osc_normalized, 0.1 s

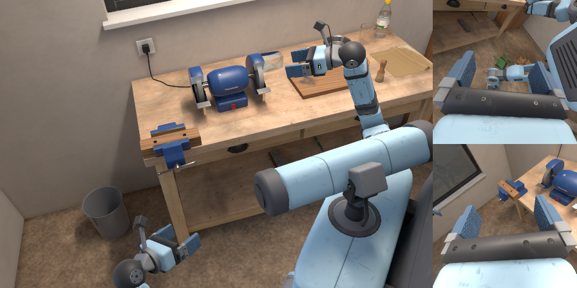R 391 -467 470, 94 24 -26, 22 -97 -11, 94. L 454 113 262, -17 -95 -26, -93 7 36, 94. Camera 32 488 1123, 42 -58 -70, -86 -51 -9

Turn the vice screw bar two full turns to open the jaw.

[-0.001, 0.000, -0.059, 0.000, 0.000, 0.000, -1.00, -0.001, 0.000, -0.060, 0.000, 0.000, 0.000, -1.00]
